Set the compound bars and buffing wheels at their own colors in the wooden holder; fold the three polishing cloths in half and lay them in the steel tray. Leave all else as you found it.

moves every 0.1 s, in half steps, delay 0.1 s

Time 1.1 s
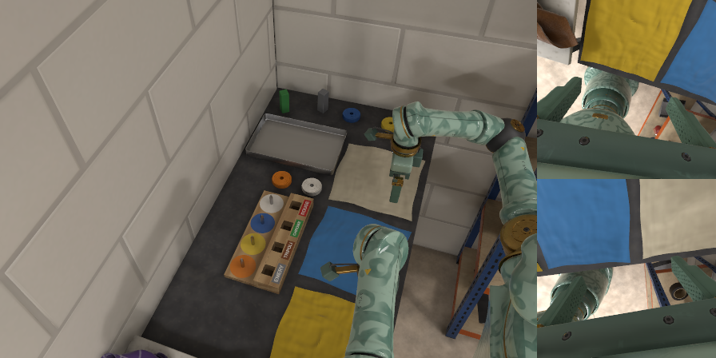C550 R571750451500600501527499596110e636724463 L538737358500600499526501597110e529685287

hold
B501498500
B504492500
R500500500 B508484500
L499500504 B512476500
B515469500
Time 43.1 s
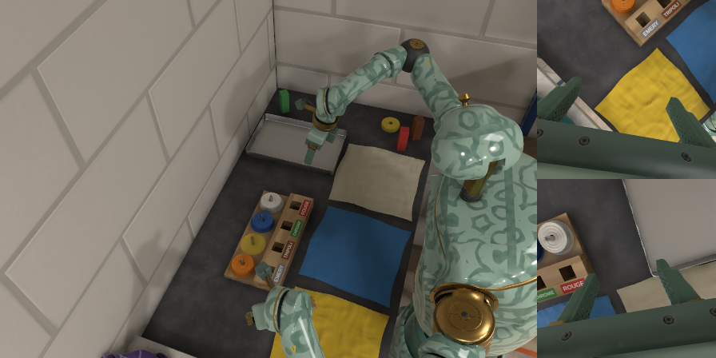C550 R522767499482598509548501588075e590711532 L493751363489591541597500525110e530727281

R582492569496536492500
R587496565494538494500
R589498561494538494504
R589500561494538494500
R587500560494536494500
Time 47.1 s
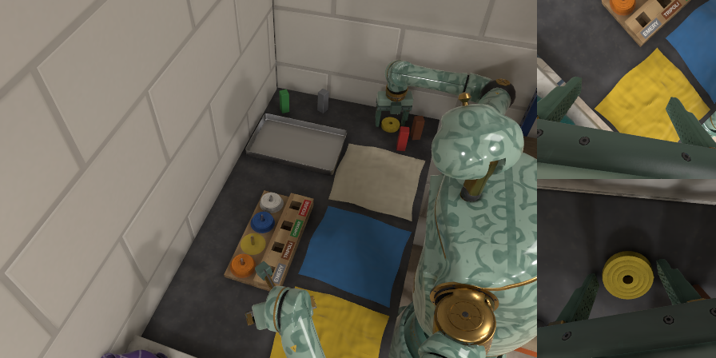C550 R591799555500600500600500494073e655741521 L493751363489591541597500525110e530726281

R500498500500500500497
hold
R500500500500500500497
hold
R501500498500500500497
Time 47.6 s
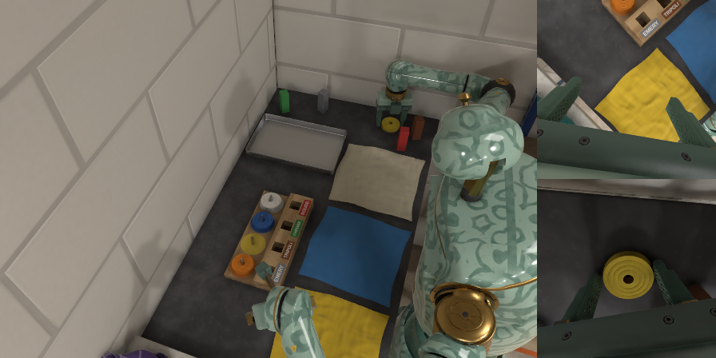C550 R591799555500600500600500494067e655741521 L493751363489591541597500525110e530726281

hold
R500498500500500500497
hold
R500500500500500500497
hold
R503498499500500500497
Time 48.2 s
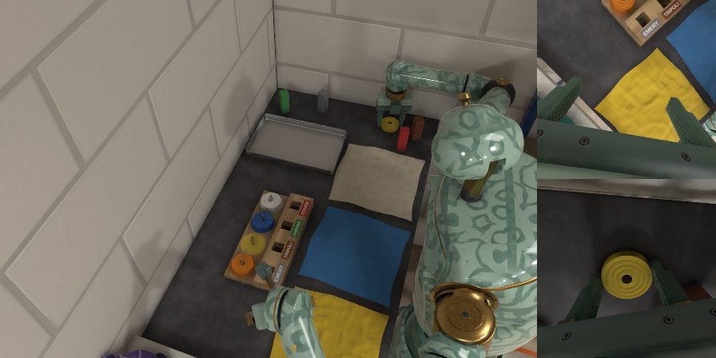C550 R591799555501600500600499494061e655741522 L493751363489591541597500525110e530726281

hold
R500500500500500500497
hold
hold
R500480500
R500458500
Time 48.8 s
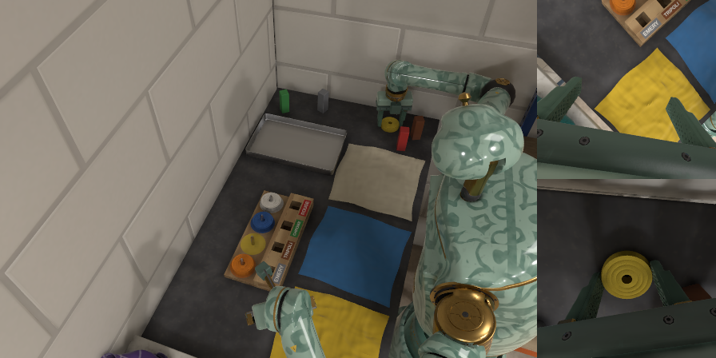C550 R591798555501600500600499494060e655741521 L493751363489591541597500525110e530726281

R498440499e499484504
R497428498e496484507
R496414499e493476510
R492408497500498500500e488468514
R478426483498490499500e482470517 Le499504502
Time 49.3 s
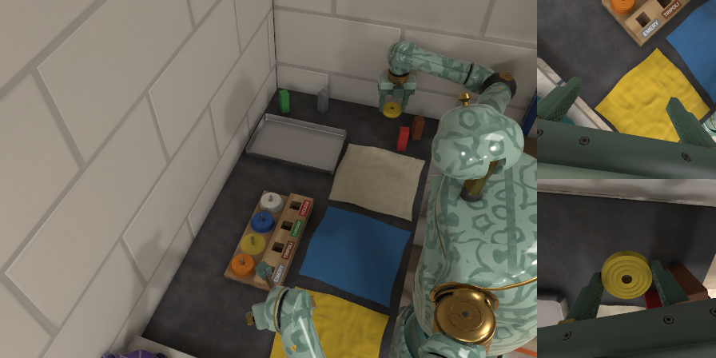C550 R590777554500600500600500495060e654734524 L493751363489591541597500525110e531726281

R462450467498482499500e475478519
R444474451500474500500
R431488437500468500500
R428496431500464500500
R427498432500464500500
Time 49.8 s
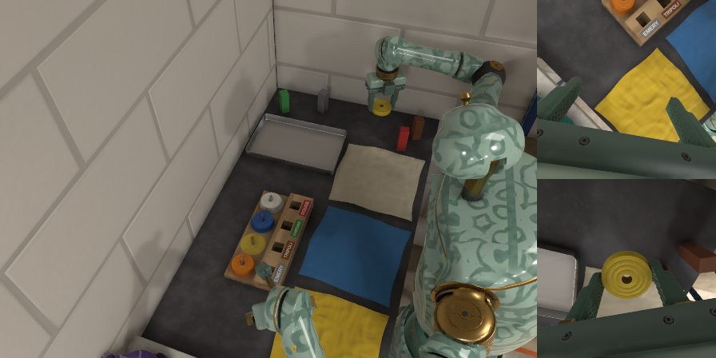C550 R574769541500600500598500520060e644729530 L493751363489591541597500525110e530726281

R427500432498464499500
R427498432497464501500
R427498432499464502500
R427498432499466502500
R427496432499466502500
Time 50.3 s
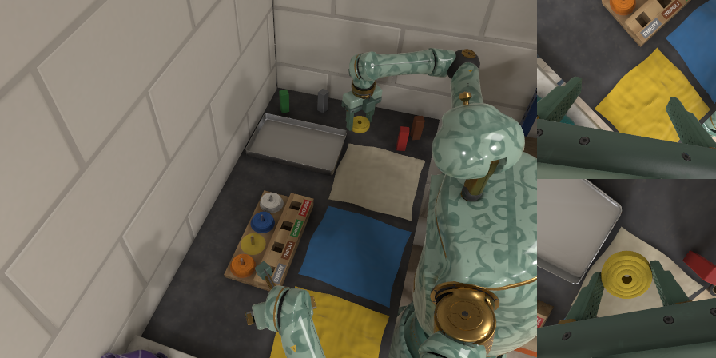C550 R556769525501600500587499548060e628724535 L493751363489591541597500525110e530726281

R426496434499464502500
R426498434500464500500
R426498431500466500500e407474496
R426498431499466502500
R427498432499466502500
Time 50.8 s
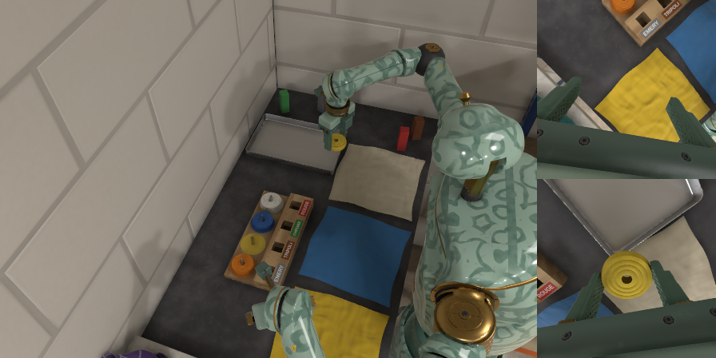C550 R536769506501600500567499574060e603718536 L493751363489591541597500525110e530726281

R431502430499466502500
R431506427499468502500
R430508425499468502500
R433508424499470502500
R432508426501470503500
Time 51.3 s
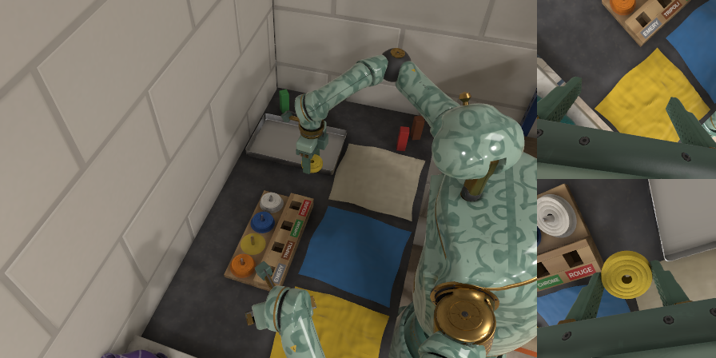C550 R515770484501600500539499592060e573715525 L493751363489591541597500525110e530726281

R432508426501470503500
R432508426499470502500
R432508426499470502500
R432508426499468502500
R432508426501468503500
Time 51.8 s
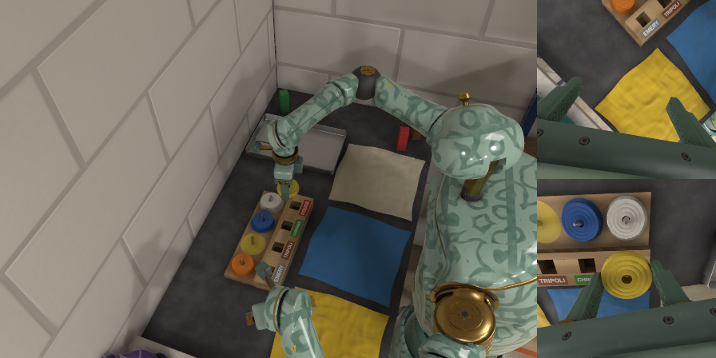C550 R496773464502600500510500599060e552718508 L493751363489591541597500525110e530726281

R430508425501470503500
R432508426501470503500
R436510431499472502500
R442510440499476502500
R453514452501482503500
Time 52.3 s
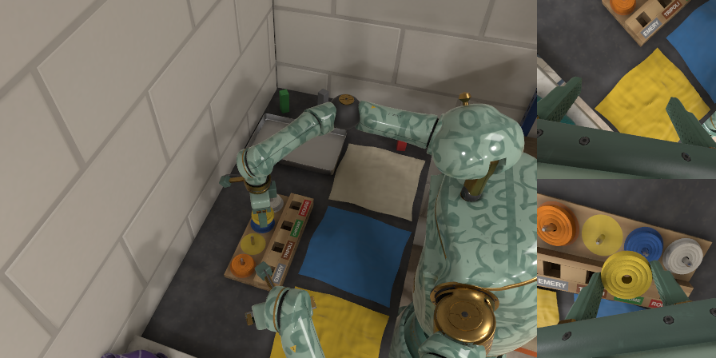C550 R480776446502600500486500599060e540721489 L493751363489591541597500525110e530726281

R465520462501488503500
R478522476501494503500
R487522487
R495514497
hold
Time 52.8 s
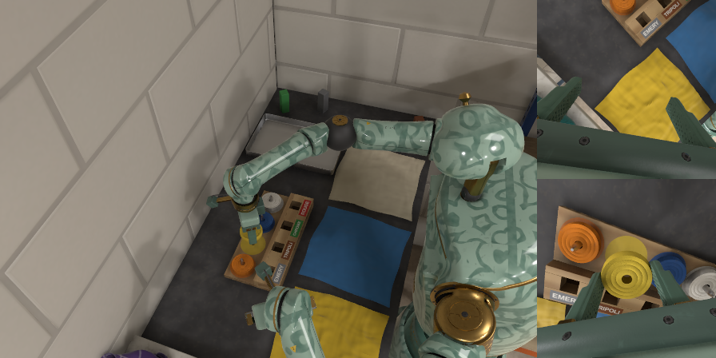C550 R473781438501600501478500598060e535726474 L493751363489591541597500525110e530726281

R501498503499500502500
hold
hold
R503504499
R503510499
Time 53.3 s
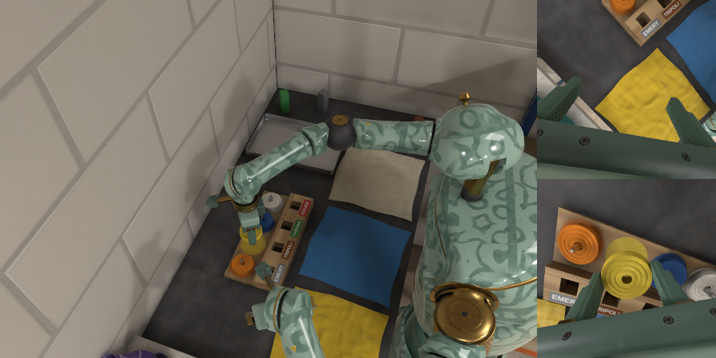C550 R473782438500600500478500598060e535726474 L493751363489591541597500525110e530726281

R503516499
R503520499
R503524499
R500526500
R500528500
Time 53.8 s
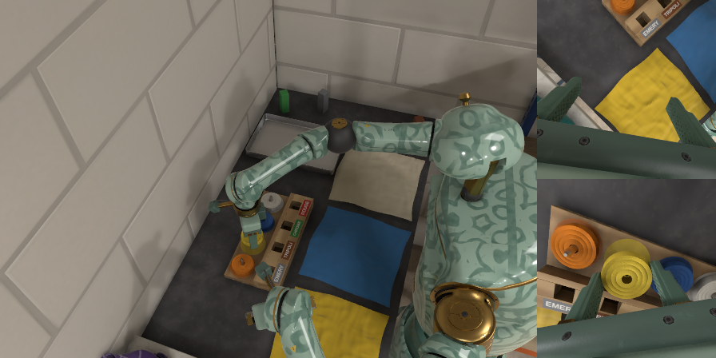C550 R474788438500600500478500598060e535730474 L493751363489591541597500525110e530726281

R501526498
R500520500
R502516501
R502512501
R500510500
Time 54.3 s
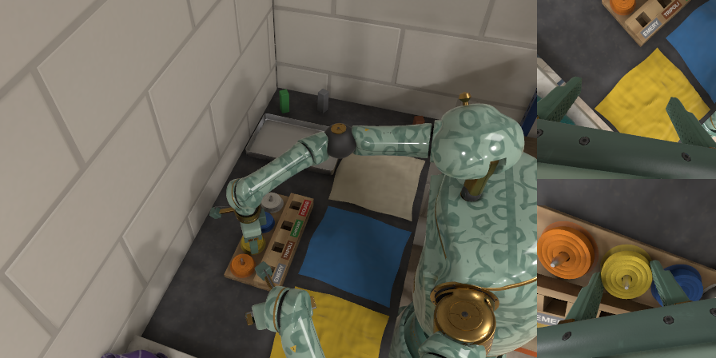C550 R474794438501600500478500598060e536733474 L493751363489591541597500525110e530726281

hold
hold
hold
R503498499500500500508
hold
hold
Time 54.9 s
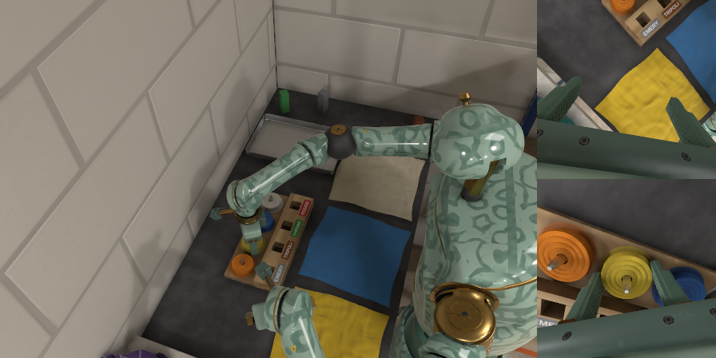C550 R474795438500600500478500598068e536734473 L493751363489591541597500525110e530726281

hold
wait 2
R500478500
R502458501500500500503
R502440504
R504432508500502500500
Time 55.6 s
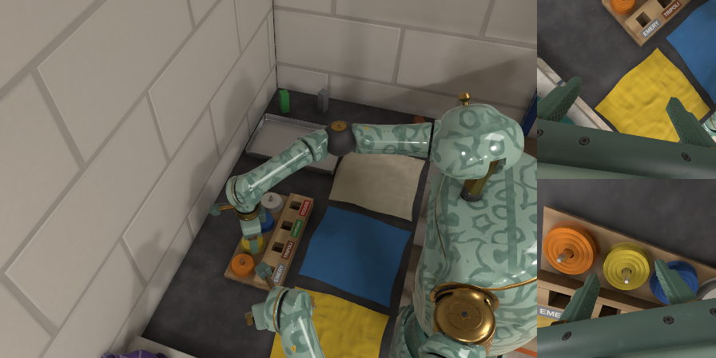C550 R474789438500600500478500598071e536731474 L493751363489591541597500525110e530726281

R514436526501506503500
R527448547501510503500
R537466570499514504500
R543482586501518506500
R548488594501520506500
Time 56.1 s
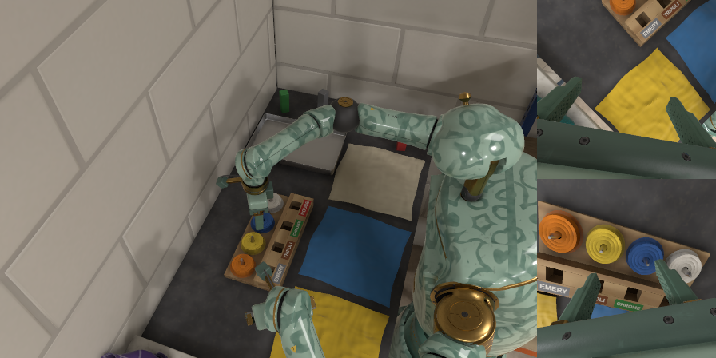C550 R481775452496600501488499599071e542722493 L493751363489591541597500525110e530726281

R551490594501520506500
R550492595500520507500
R550490595500520507500
R548490594501520506500
R548490594501520506500
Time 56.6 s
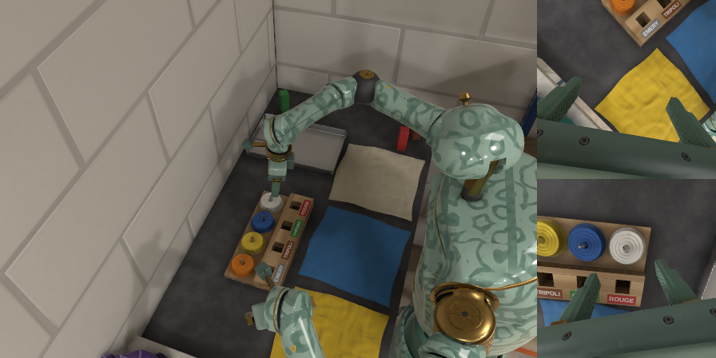C550 R494772477489599503507498600071e559721516 L493751363489591541597500525110e530726281

R548490594501522506500
R548490594501520506500
R549490593500520507500
R548490594500520507500
R546490593501520506500
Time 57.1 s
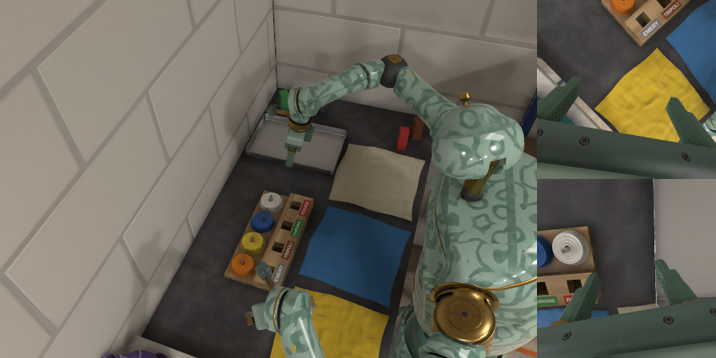C550 R505770500483598505525499597071e577721528 L493751363489591541597500525110e530726281

R543492594501520506497
R541498597503518507500
R540502599504518505497
R538504598504518505500
R535506600504518505497
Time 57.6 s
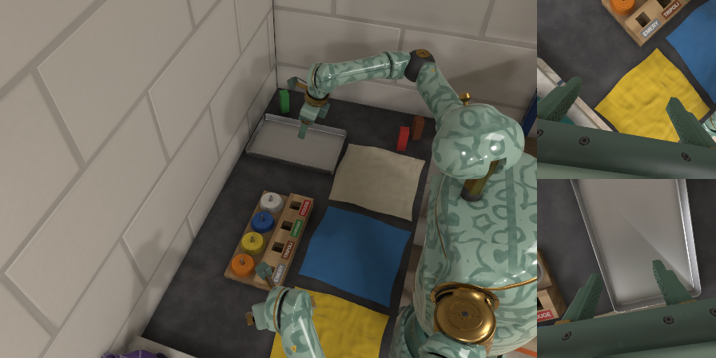C550 R517769527479597510541499591066e597722535 L493751363489591541597500525110e530726281

R535508600504518505500
R535506600504518505497
R536506601504518505500
R536506598506518506500
R533506594506518506500
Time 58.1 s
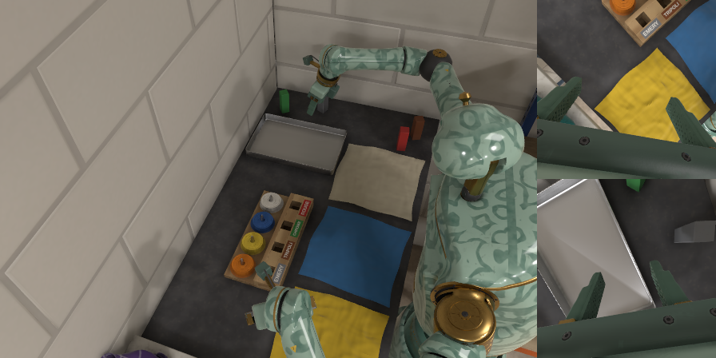C550 R528771556477596517557499582060e612724536 L493751363489591541597500525110e530726281

R532506586504516505496
R525504574504514505500
R521502559502512504500
R518500545502508504500
R514500533503506502500
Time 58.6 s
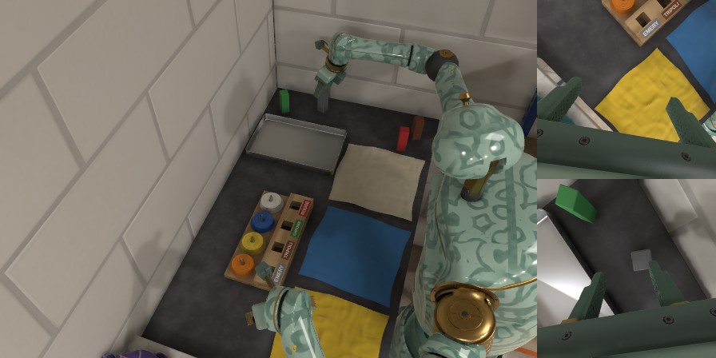C550 R534773575475594522566500575056e615725536 L493751363489591541597500525110e530726281

R507500519502504501500
hold
hold
hold
R500508500500500500497
R499516504
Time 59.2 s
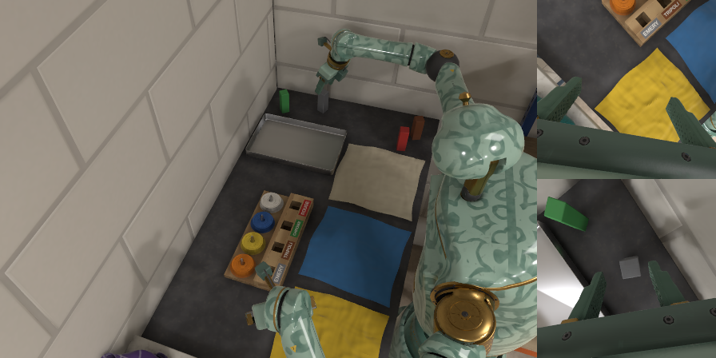C550 R535773578475594523568500574056e615725536 L493751363489591541597500525110e530726281

R498524506500500500496
R497528508
R497532508
R498534506500502500500
R498530503
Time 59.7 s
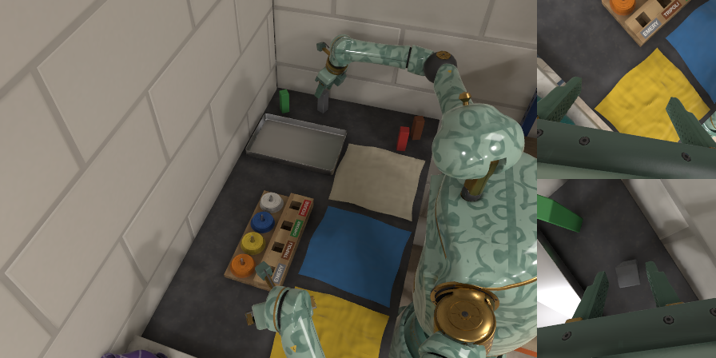C550 R535780579476594523568499574049e613726536 L493751363489591541597500525110e530726281

R499526502
R499520502
R502514501
R500506500
hold
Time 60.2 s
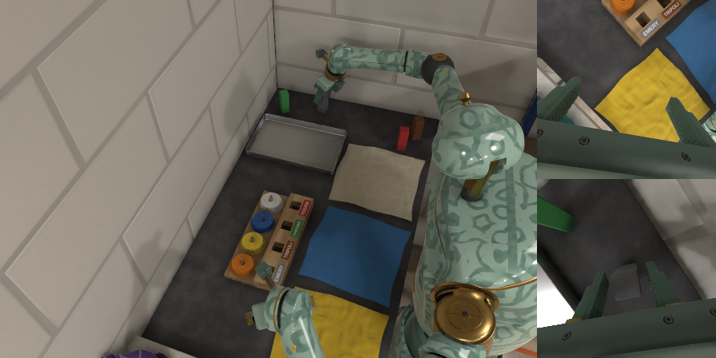C550 R534787580476594523568499573049e612728536 L493751363489591541597500525110e530726281

hold
hold
R503498499500500500496
hold
hold
R500500500500500500496
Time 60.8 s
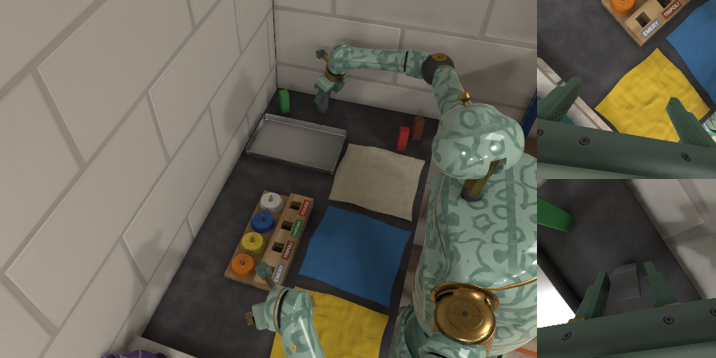C550 R534787580476594523568499573045e612728536 L493751363489591541597500525110e530726281

hold
R500498500500500500496
hold
R501498498500500500496
hold
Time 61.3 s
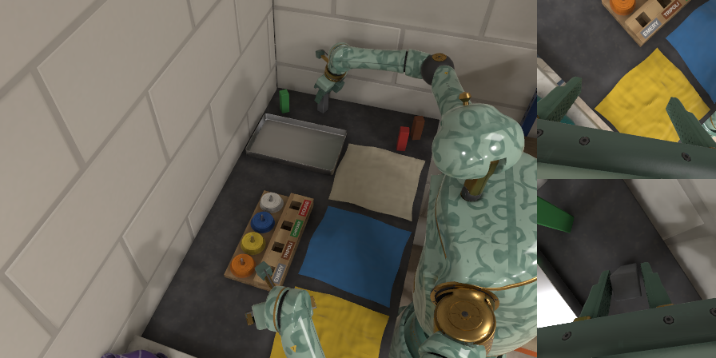C550 R534787580476594523568499573033e612728536 L493751363489591541597500525110e530726281

R502500501500500500496
hold
R500500500500500500496
hold
R501498498500500500496
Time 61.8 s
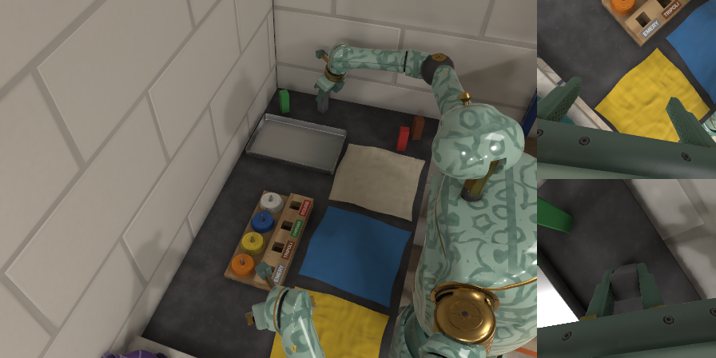C550 R534787580476594523568499573028e612728536 L493751363489591541597500525110e530726281

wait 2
R499480497
R499458497
R499438494
R499426490
R494426479500498500500
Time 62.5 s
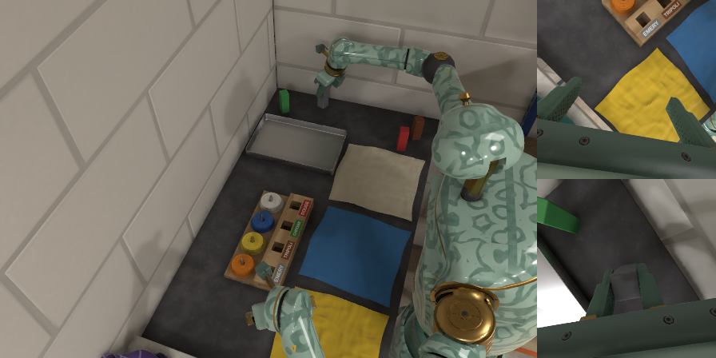C550 R534777579476594523569499573028e613726536 L493751363489591541597500525110e530726281

R490432465500496500500
R482454437500492500500
R476478417500488500500e502492501
R472492405500486500500e497492501
R470496401500486500500e490494501
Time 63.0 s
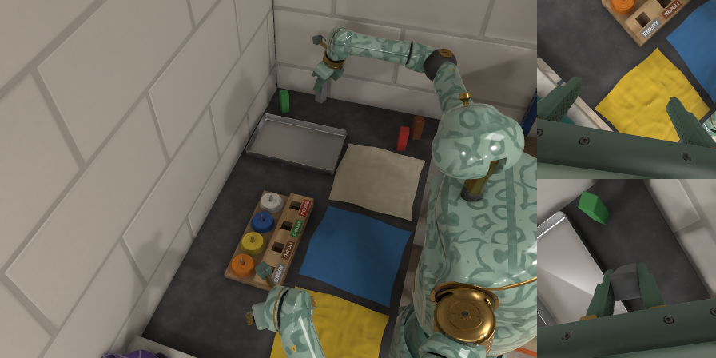C550 R529765564474594522563499577028e613723536 L493751363489591541597500525110e530727281

R471498399498488499500
R471498399498488499500
R471498399498486499500
R471496399498486499500
R471496399500486500500
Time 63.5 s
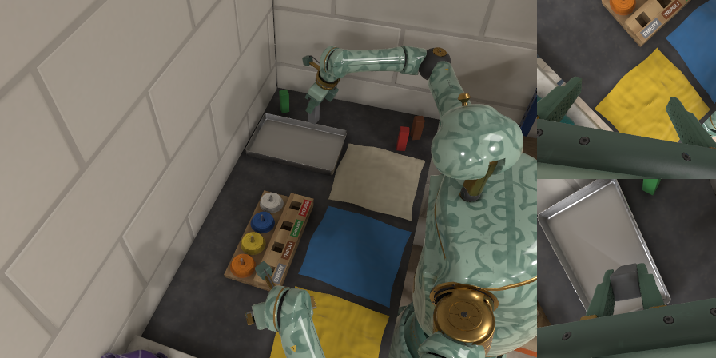C550 R521764537472594519554499584028e606722536 L493751363489591541597500525110e530727281

R473496400500486500500
R473496400498488499500
R471496399498488499500e445484490
R471496399500486500500e436486484
R472496402500486500500e436488481
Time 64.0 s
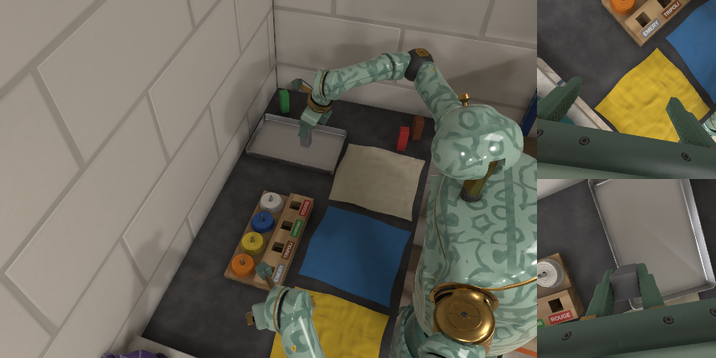C550 R513764513471594516544499590028e594721534 L493751363489591541597500525110e530727281

R472498402500488500500
R472496402500490500500
R473498403
R473500403
R473502403497498501500
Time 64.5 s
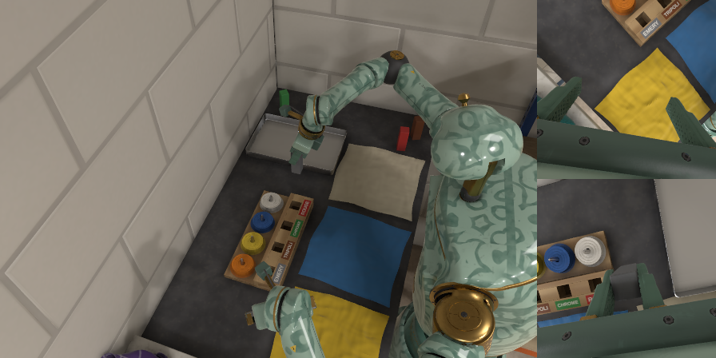C550 R505763486470594514536498593028e575717527 L493751363489591541597500525110e530727281

R473504403
R473504403
R473502403
R473502403
R472502402
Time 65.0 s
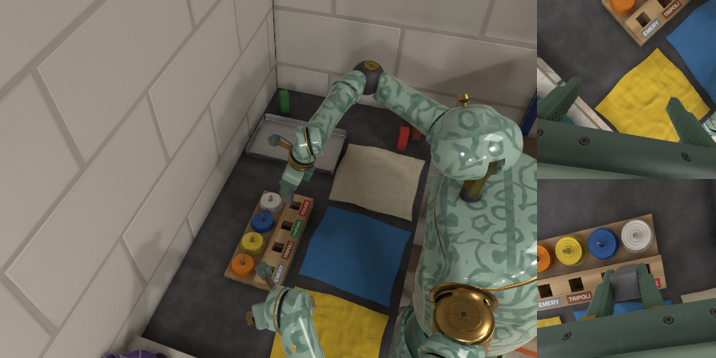C550 R496765457470594513535499594028e552713507 L493751363489591541597500525110e530727281

R472502402
R473502403
R473502403e455504412
R472504405e460508411
R475508414e469510417
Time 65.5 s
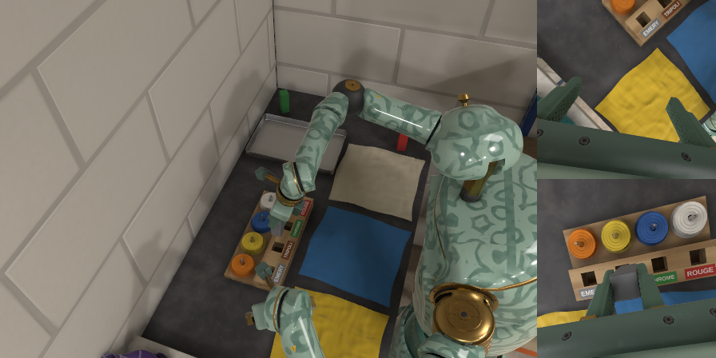C550 R488766430470594513535499594028e539712484 L493751363489591541597500525110e530727281

R479514426
R485522447
R490532465
R493532481
R498528492500500500500
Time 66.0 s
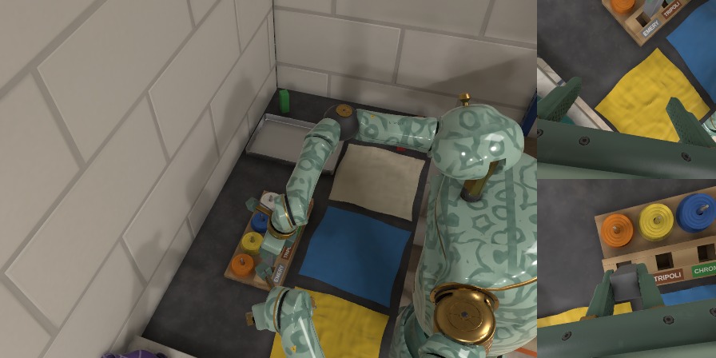C550 R484771415469594513535499594028e535716471 L493751363489591541597500525110e530727281

R501516498
hold
hold
hold
R498500499
R497502501
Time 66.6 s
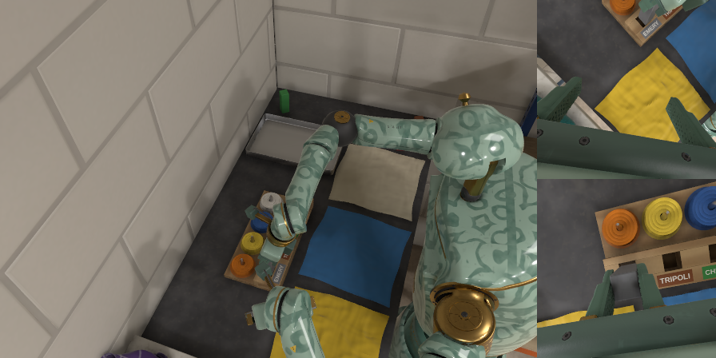C550 R484775414469594513535499594028e535718470 L493751363489591541597500525110e530727281

R497504501
R497506501
R500510500
R501512498
R501514498
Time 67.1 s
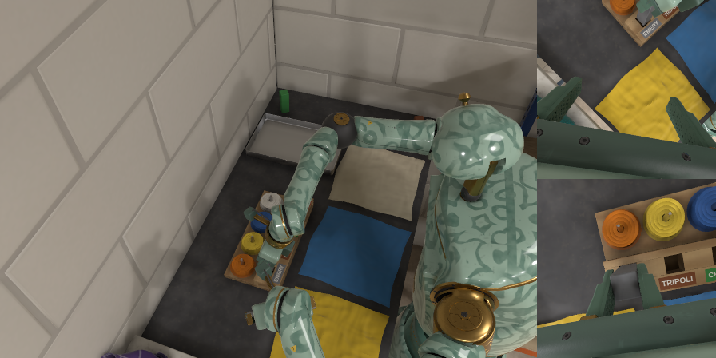C550 R483778414470594513535499594028e534720469 L493751363489591541597500525110e530727281

R502514501
R502514501
R503512499
R501508498
R500506500
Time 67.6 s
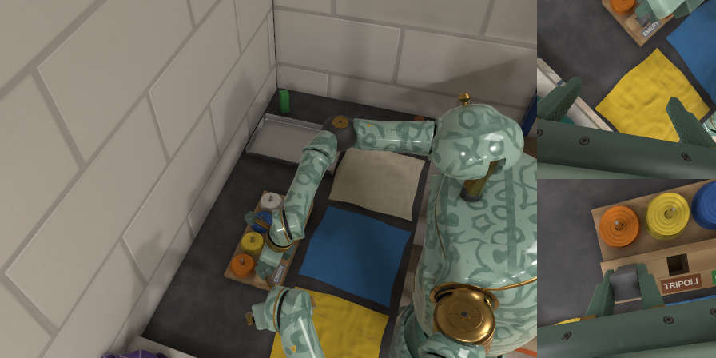C550 R483781414470594513535499594028e534722469 L493751363489591541597500525110e530727281

R500506500
hold
hold
hold
R502500501500500500518
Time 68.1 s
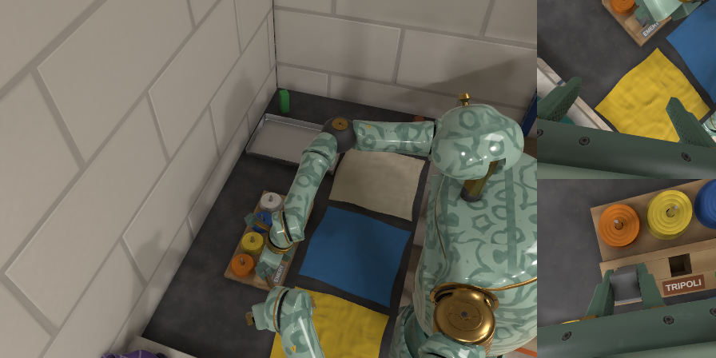C550 R483783414470594513535499594028e534723469 L493751363489591541597500525110e530727281

hold
hold
hold
hold
hold
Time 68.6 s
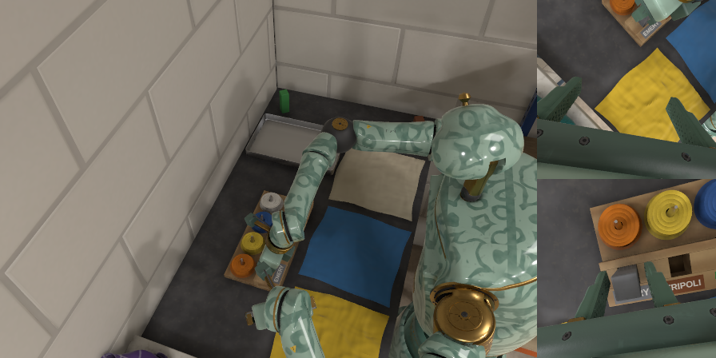C550 R483783414470594513535499594046e534723469 L493751363489591541597500525110e530727281

R504480498
R506458499500500500503
R508442503
R512438511
R514448536502504501500
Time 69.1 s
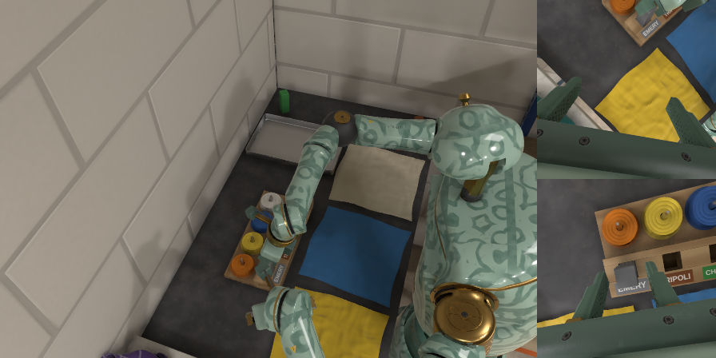C550 R484774414469594513535499594049e535718470 L493751363489591541597500525110e530727281

R516462563501508503500
R517478586501510503500
R518490599503512502500
R518496603503512502500e532500581
R518496603502512504500
